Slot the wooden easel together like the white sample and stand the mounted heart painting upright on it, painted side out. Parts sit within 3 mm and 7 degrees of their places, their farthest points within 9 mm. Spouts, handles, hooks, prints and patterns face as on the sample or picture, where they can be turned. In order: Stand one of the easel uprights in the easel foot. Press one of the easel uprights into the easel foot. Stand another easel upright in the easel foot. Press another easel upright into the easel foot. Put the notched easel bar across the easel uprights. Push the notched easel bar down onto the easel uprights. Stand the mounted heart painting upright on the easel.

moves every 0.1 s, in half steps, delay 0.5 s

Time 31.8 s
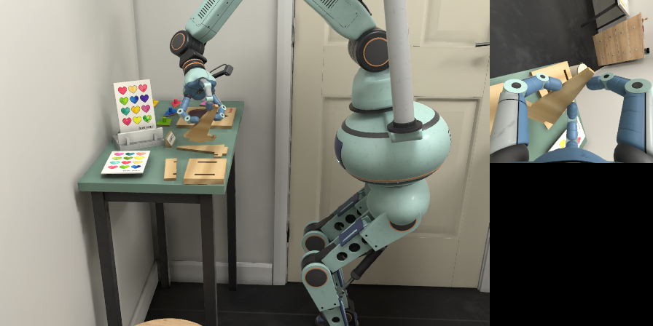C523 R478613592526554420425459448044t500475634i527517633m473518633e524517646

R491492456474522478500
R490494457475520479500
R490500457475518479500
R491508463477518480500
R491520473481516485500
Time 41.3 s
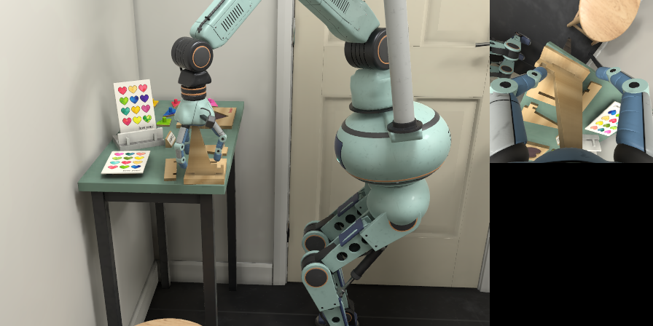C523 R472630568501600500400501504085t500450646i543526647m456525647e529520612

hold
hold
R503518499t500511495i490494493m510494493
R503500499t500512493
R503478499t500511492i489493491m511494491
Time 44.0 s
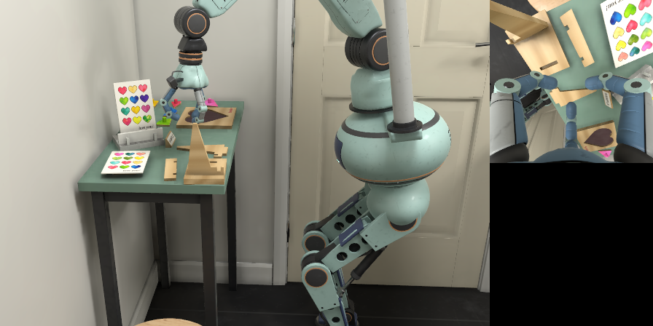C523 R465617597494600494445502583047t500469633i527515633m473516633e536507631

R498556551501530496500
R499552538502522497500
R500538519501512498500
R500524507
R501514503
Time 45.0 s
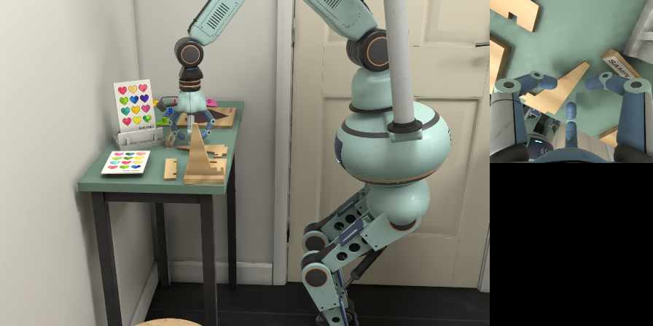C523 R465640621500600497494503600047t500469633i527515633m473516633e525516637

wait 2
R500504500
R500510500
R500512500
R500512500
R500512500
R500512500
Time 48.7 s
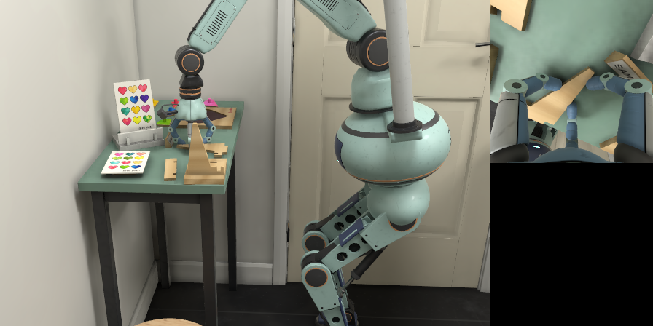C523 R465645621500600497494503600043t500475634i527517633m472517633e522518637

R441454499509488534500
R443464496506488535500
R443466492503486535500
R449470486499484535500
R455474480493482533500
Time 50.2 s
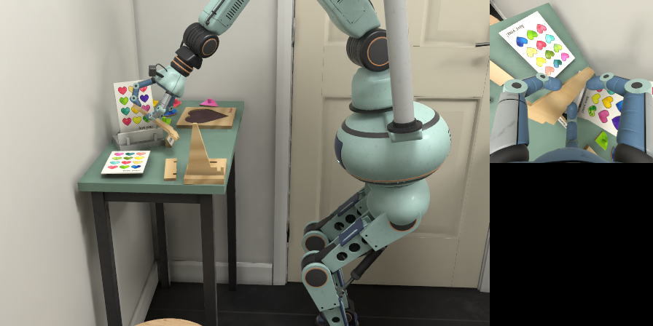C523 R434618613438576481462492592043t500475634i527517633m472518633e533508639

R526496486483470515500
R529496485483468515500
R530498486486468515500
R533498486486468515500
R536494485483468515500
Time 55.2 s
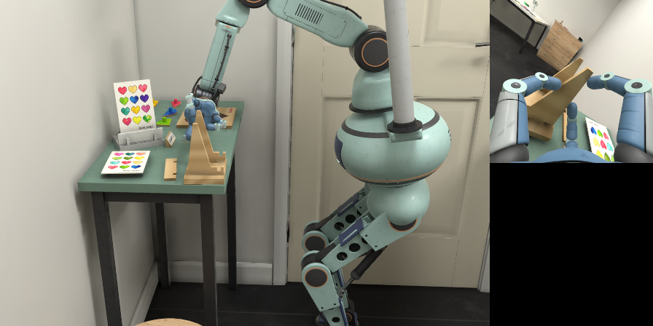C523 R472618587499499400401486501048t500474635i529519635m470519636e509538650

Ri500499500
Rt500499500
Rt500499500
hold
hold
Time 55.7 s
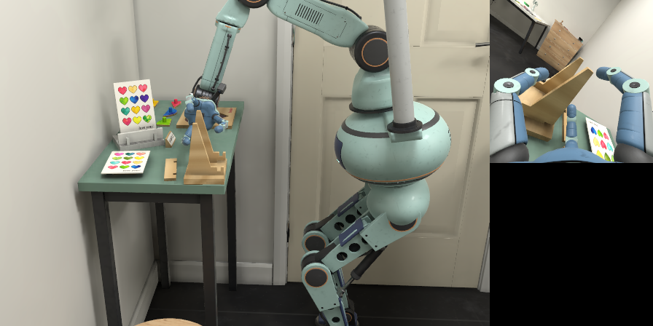C523 R472618587499500400401486501084t500452647i544526647m456526646e509538650

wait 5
R500498500501500498500
R499480502507502497500
R498458506513506494500
R502442511523510491500
R505436515528512490500
R507442514530516491500
R508450513532518492500
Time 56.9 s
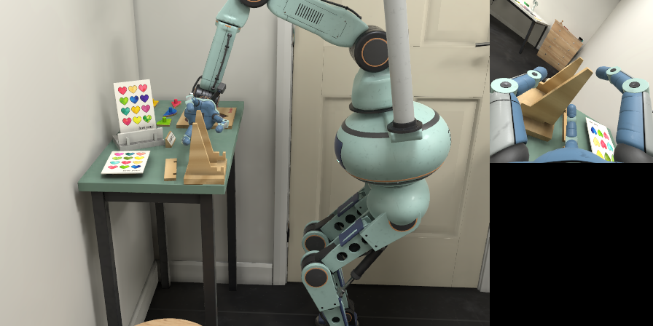C523 R472617587498500400401487501085t500450647i544525647m457526646e509538650

R513458509532520495500
R516468508531522496500
R518480505529524500500
R518490498529524503500
R519506489529522507500
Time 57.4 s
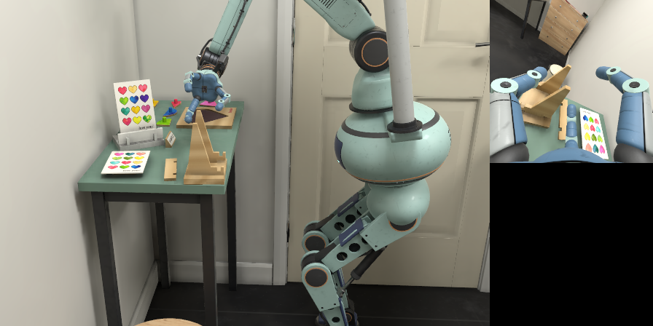C523 R473603590488524404401494511085t500450647i544525647m457525646e524516650

R517520485529518510500
R514534483531516511500
R508542484534512510500
R504546486537508510500
R501546491536506507500
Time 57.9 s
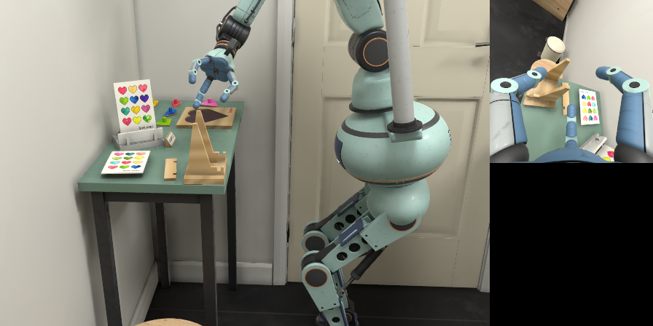C523 R477598592468549419405488530085t500450647i544525647m457525647e547498647

R499546494536504504500
R498544496537502502500
R498538496537500495500
R499534494537498491500
R488526497537500491500
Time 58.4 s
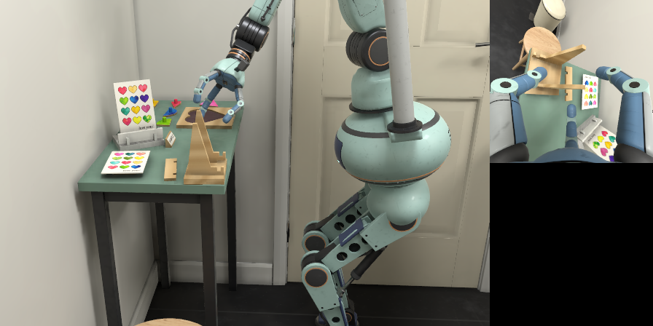C523 R479609588454567442411469533085t500450647i544525647m457525647e554494643

R477518502535502490500
R475514502533502486500
R477512499532502480500
R483510496526498474500
R488510492520496470500
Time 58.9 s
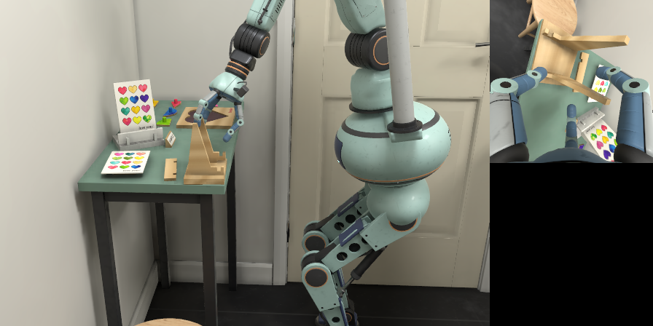C523 R479620588457584468410462521085t500450647i544525647m457525647e551497636

R492510490514494468500
R494512491509492468500
R493510496506494473500
R493508500503496481500
R494504501503498488500
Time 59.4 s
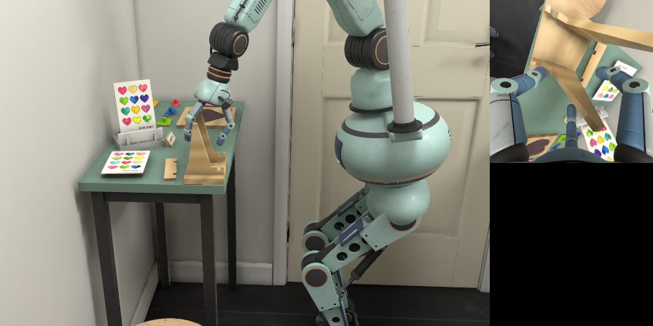C523 R473624588474596494404474511085t500450647i544525647m457525647e543502628

R497502501502498494500
hold
R499502502501500498500
hold
hold
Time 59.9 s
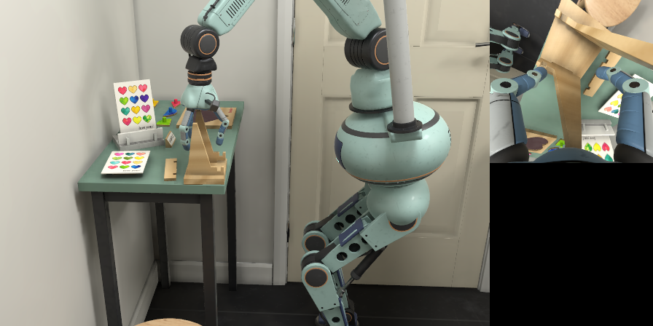C523 R472626587498600500400498504085t500450647i544525647m457525647e534510624

hold
R502508501
R502518504
R502524504501500498500
R502522504
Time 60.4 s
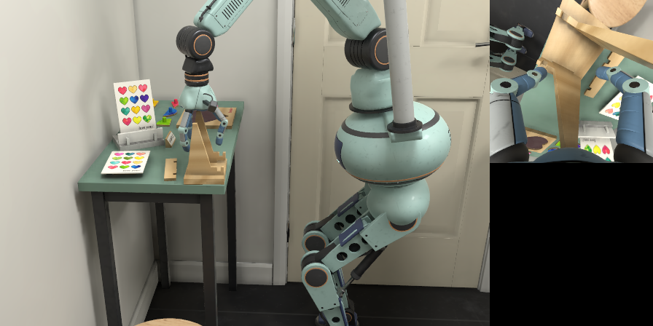C523 R472627587500600501400500504085t500450647i544525647m457525647e532512623

R502524501
R502528501
R500530500
R503536499
R503536499
hold
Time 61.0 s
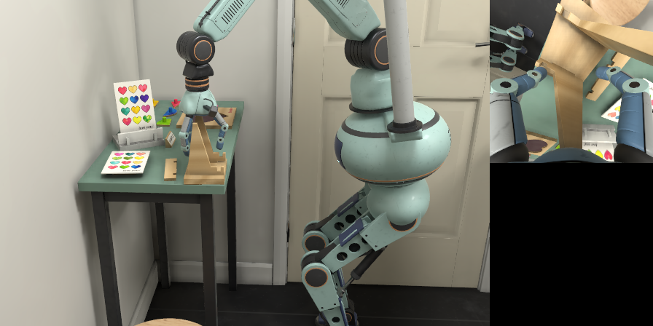C523 R472630588501600501400501504085t500450647i544525647m457525647e531514623

R503536502501500498500
hold
hold
R503520499
R503502499
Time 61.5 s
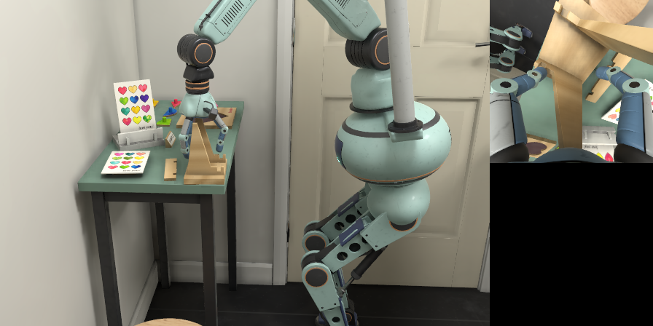C523 R472632588500600500400500504085t500450647i544525647m457525647e530514622

R503484499502504497500
R503468499501510496500
R499462497498520492500
R496470495497528486500
R494478494497530483500
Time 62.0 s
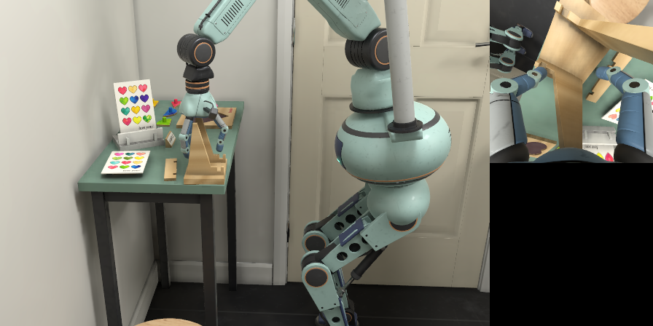C523 R472632588501600500400501504085t500450647i544525647m457525647e530514622

R491480492498530484500
R485480490498532484500
R475482491501532484500
R450484496504532486500
R429488499508532491500
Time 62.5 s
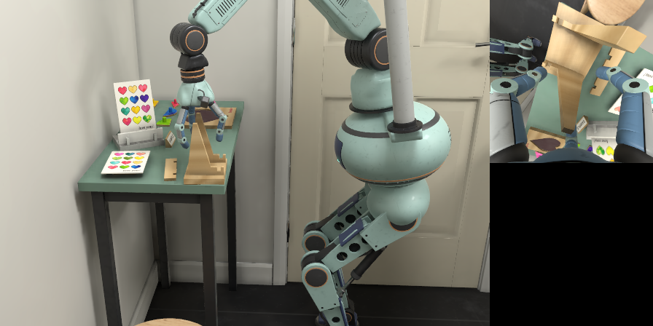C523 R472624587509600499403509521085t500450647i544525647m457525647e531513623

R424498507510534495500
R432512513512532500500
R441520507511532505500
R450524496511534505500
R456530483510532507500
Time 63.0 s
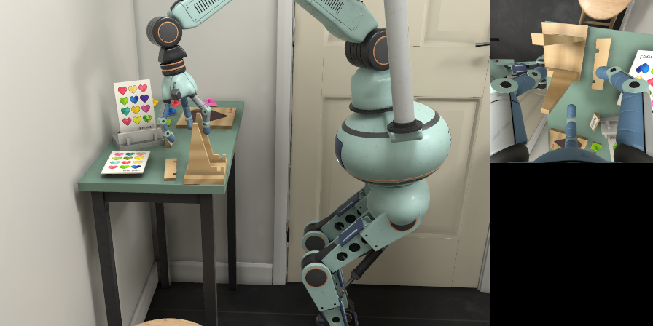C523 R464619585521598496415521549085t500450647i544525647m457525647e524520622

R460536474508528505500
R472538477507520504500
R487534487503510502500
R496524495
R499514497499500502500
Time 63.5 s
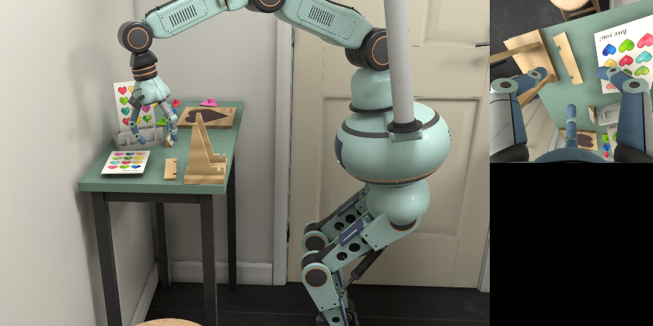C523 R447623586520598500435514575085t500450647i544525647m457525647e513538619

R500508500
hold
R500502500
hold
hold
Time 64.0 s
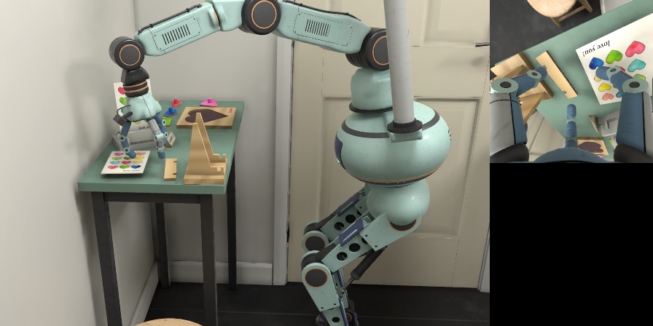C523 R442631582518598501445509583085t500450647i544525647m457525647e509551615

hold
Rt500487500i487493500m487507500
Rt500486500i493496503m486508499
Rt500485499i483490497m484509498
Rt500489499i483490496m487507498
Rt500491499i483490495
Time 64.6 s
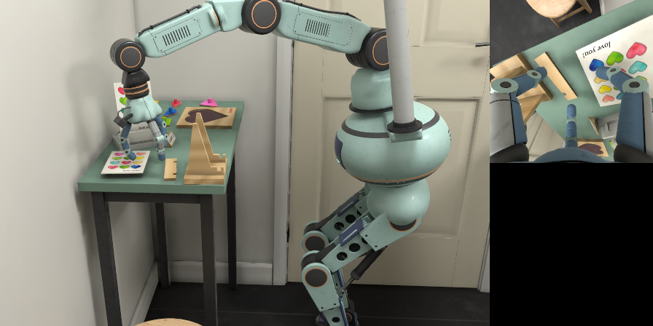C523 R442632582517599501444509583085t500450647i544525647m457525647e509550615

Rt500492500i484491493m493504499
Rt500493500i485491492m494504499
Rt500493499i485492491m494504499
Rt500493499i486492490m494503499
Rt500493499i487493489m494503499
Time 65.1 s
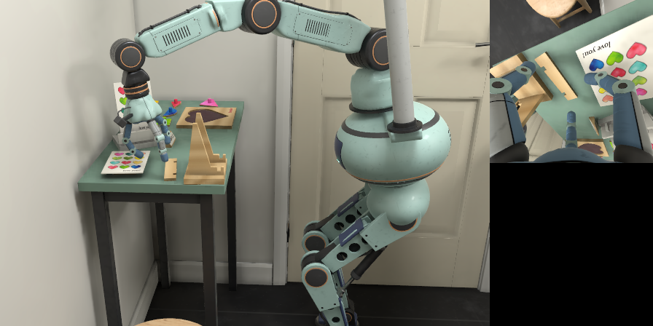C523 R442632582517599501444509583097t500431646i524514645m438536645e509550615

Rt500493498i488493488m494503498
Rt500493498i489493487m494503498
R500502500t500494498i492495490
R502516501t500495499i493496490m496502499
R502534501t500495498i493496489m497502498
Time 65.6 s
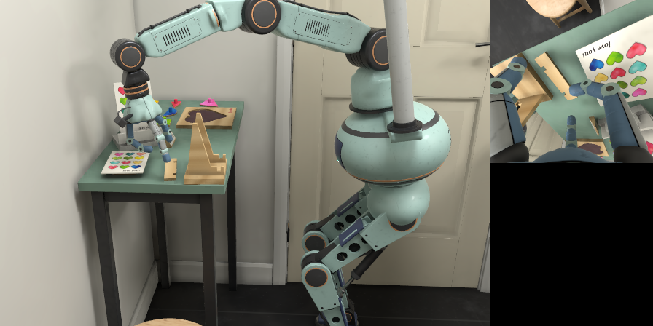C523 R442632582517599501444509583095t500419645i502501632m428541644e509550615

R501542503t500494497i494497489m497502499
R501538503t500493496i494497489
R502532501t500494497i496498491
R500526500t500496498i498499492
R500518500i500500494
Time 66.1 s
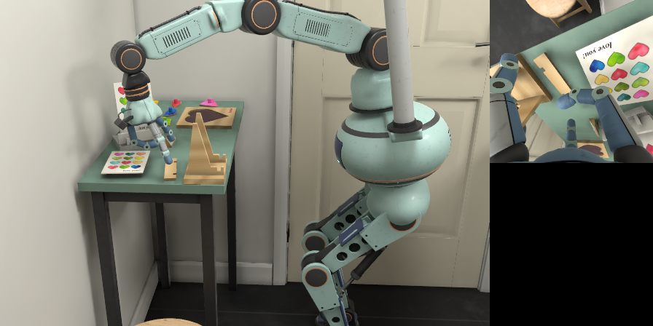C523 R443634582517599501444509583115t500409642i488493616m420546641e509551615

R500512500i500500495
R500508500t500501500i501500495
R500506500
Ri500500498
Rt500499500
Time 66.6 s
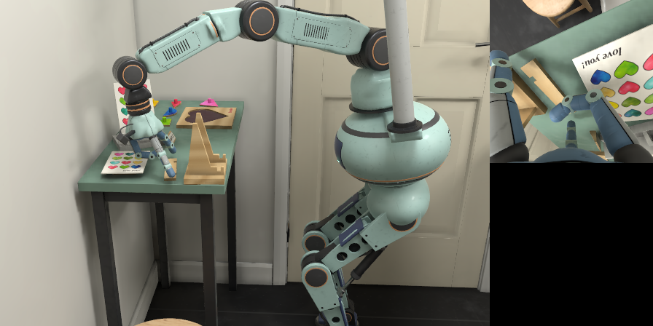C523 R443643582517598501444509583128t500400638i482489601m418547641e508555615

hold
hold
Rt500508504m511494506
Rt500506504m509495505
Rt500507504m511494505
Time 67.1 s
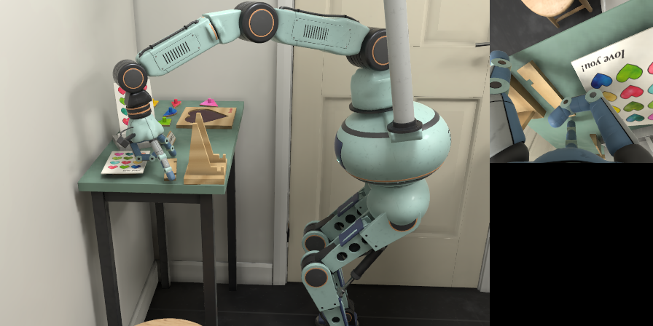C523 R443645582517598501444509583127t500401638i482490595m418547641e508556615

Rt500508504m508496503
Rt500505502m507496503
Rt500506502m507496502
Rt500507502m508495502
Rt500507502m508495502
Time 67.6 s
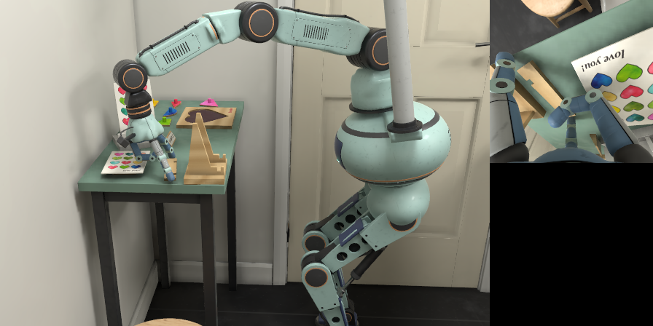C523 R443645582517599501444509583118t500406642i482490595m426543645e508556615

Rt500508502m510493503
Rm511491503
Rt500506502
hold
R498498499m509491503
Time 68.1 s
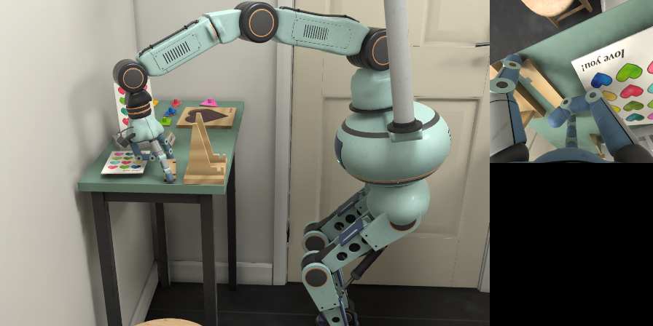C523 R443645582517598501444509583107t500414645i482490595m433539647e508556615

R498480492498500503500t500507503m507492503
R499460480494500506500m504494502
R503448452486498510500
R505448427476498515500
R505462429476498515500
R504484464
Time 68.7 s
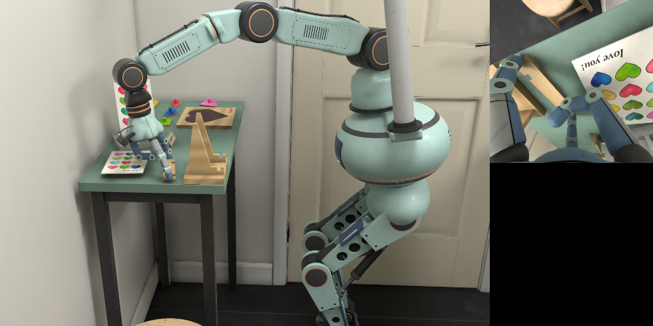C523 R443644582517598500444509583100t500417645i482490595m439535649e508556615

R500498493496500502500
hold
hold
R506496513508498495500
R510494528515496491500
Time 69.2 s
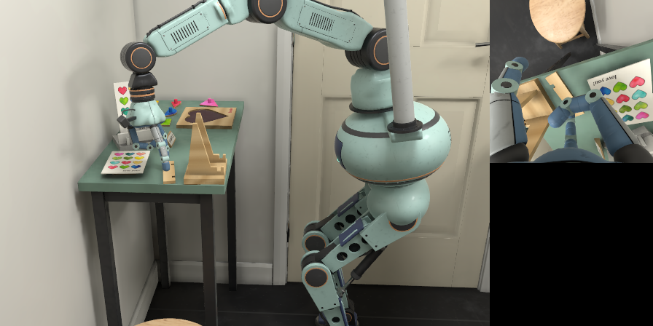C523 R443632567507599485442516580094t500422647i482490595m442531650e513544614

R514496538520496487500
R516502541521496485500
R512516529517496489500
R507526512
R503524502503500499500
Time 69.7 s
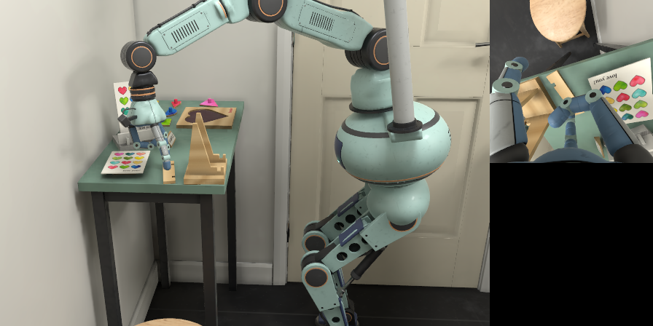C523 R444632570509599489441514580094t500422647i482490595m442531650e513543614

R500514500
R500508500
hold
hold
R500500500
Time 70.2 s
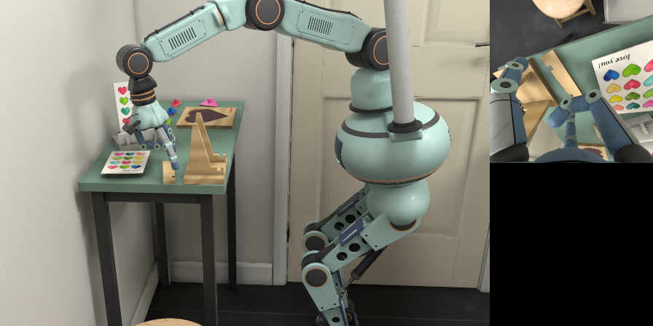C523 R447635577517599502440509580094t500422647i482490595m442531650e511548613

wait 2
Rt500484492m486510495
Rm483512493
Rt500487494m483512493
Rm488508494
Rm491505496
Rm495503497
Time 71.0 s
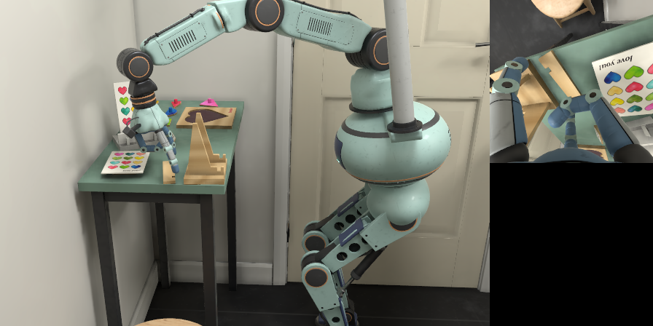C523 R447637577517599502440509580095t500421647i482490595m441532650e511549612

hold
Rt500499499
Rt500497499
Rt500496499
Rt500497499
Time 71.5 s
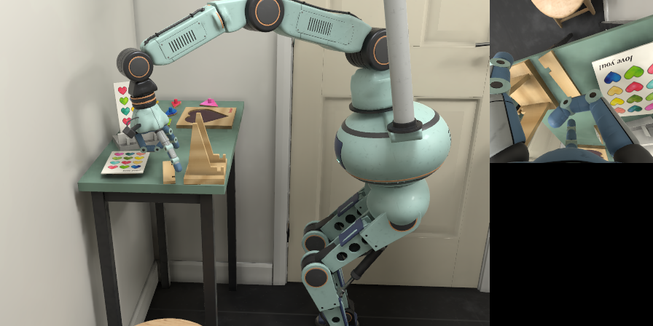C523 R447637577517599502440509580123t500405640i482490595m419547641e511549612

hold
R497502501
R487512501
R475524502
R475530502
R484528502
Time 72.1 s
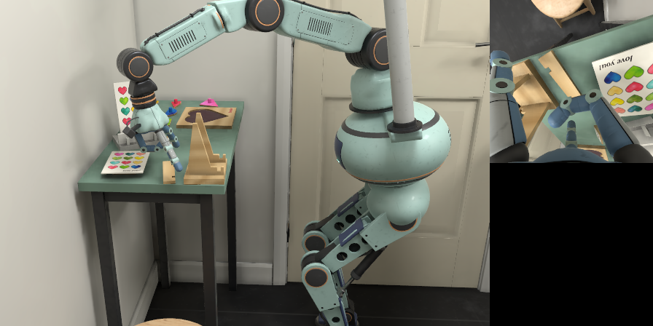C523 R447637577517599502440509580127t500401639i482490595m418547640e511549612

R493520500
R497516501
R498510499
R500508500
hold
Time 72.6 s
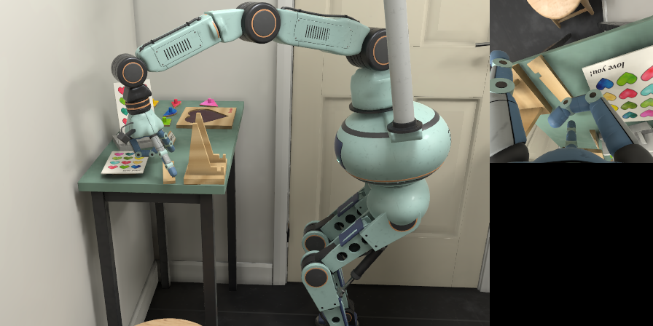C523 R443641577517598502440509580127t500401638i482490595m418547640e509557612

hold
hold
Rt500509504m512493506
Rt500509505
Rt500510505m513492506
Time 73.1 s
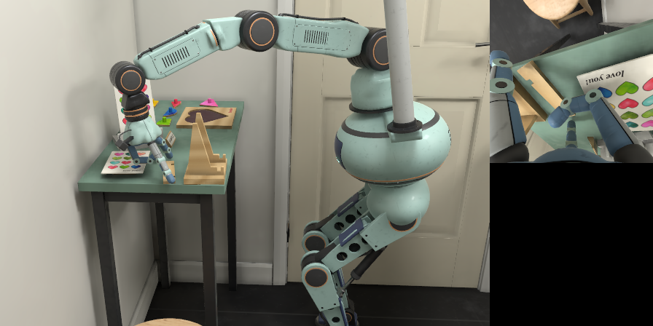C523 R442645577517599502440509580127t500401638i482490595m418547640e508561612

Rt500511505m510494504
Rt500510503m510494503
Rt500508502m512493503
Rt500508502m513491504
hold
Rm511490504
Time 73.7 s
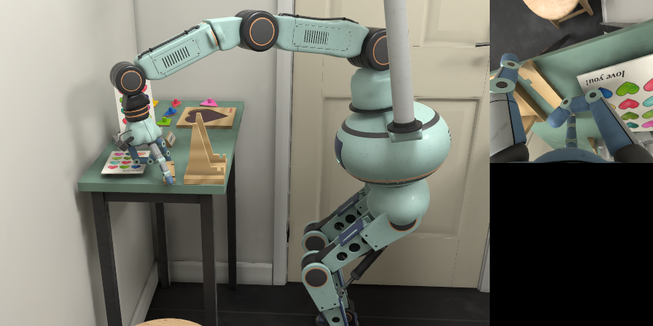C523 R442645578517599502440509580111t500411644i482490595m430540646e508561612

hold
Rm510490504
hold
R499498497
R501480491496498502500
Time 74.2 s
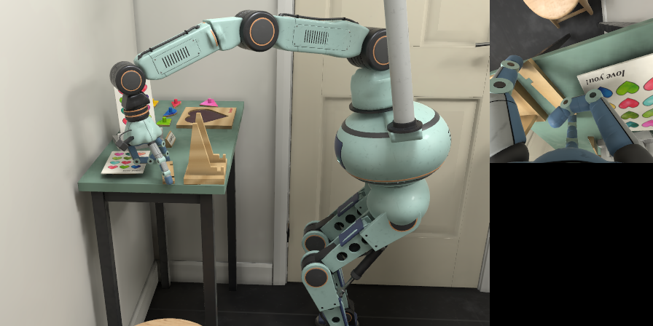C523 R442645578517599502440508580106t500415645i482490595m434540647e508561612

R503458478491498503500
R508448451483498508500
R516448424475498512500
R523454410470500514500
R528460406467500517500
R532468414470502521500
R540468421469504522500
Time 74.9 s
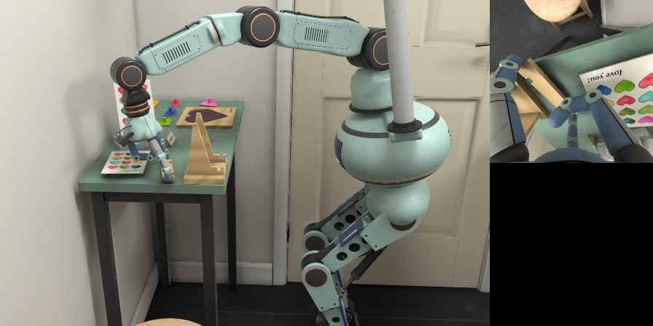C523 R442641575516599500440510579105t500415645i482490595m436541648e509557612

R548470434472506525500
R554472447474508529500
R558476466479508532500
R564476482483508534500
R569478500488510533500
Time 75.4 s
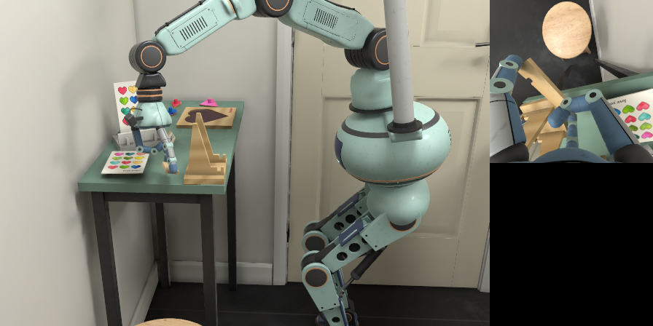C523 R448629551501597474437521575105t500415644i482490595m436541648e517537610

R572480511490510534500
R572478518491508535500
R572478525493508536500
R561480535499512535500
R550486544504514534500
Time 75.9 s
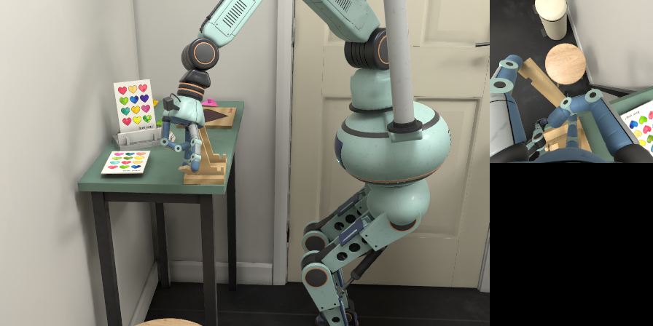C523 R463621538473585455436519574105t500415644i482490595m436541648e533516613

R534492553510516533500
R523498556514520530500
R513502556515522529500
R506504557517522528500
R501504553516522527500
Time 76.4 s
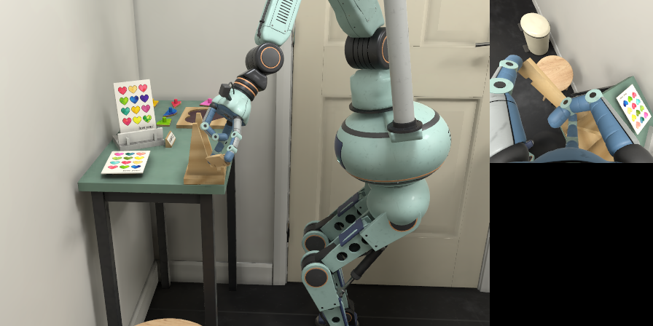C523 R480615544443568453439504579105t500415644i482490595m436541648e547503617

R499506552516524527500
R499506549515524529500
R499508545514522530500
R501512542514520530500
R503516535512518529500
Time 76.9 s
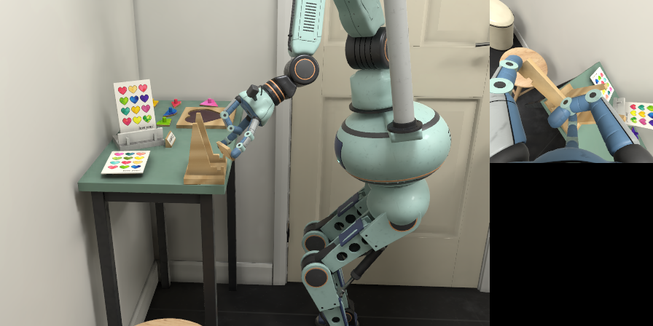C523 R486613560420553472456479587105t500415644i482490595m436541648e551502613

R504520527508514524500
R505524515505508518500
R503522507503504509500
R501516503
R500508500501502503500
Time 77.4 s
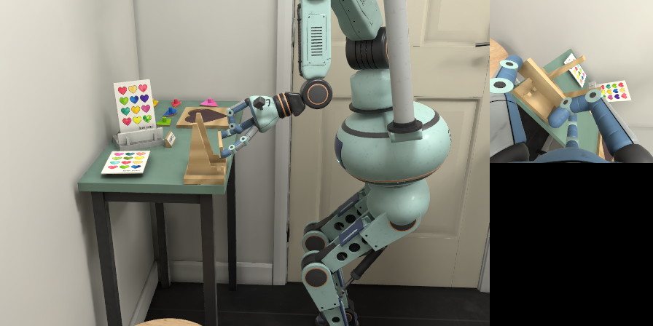C523 R486614574405531495482459589105t500415644i482490595m436541648e547511601

R500504500
R500502500500500500500
hold
hold
R500502500
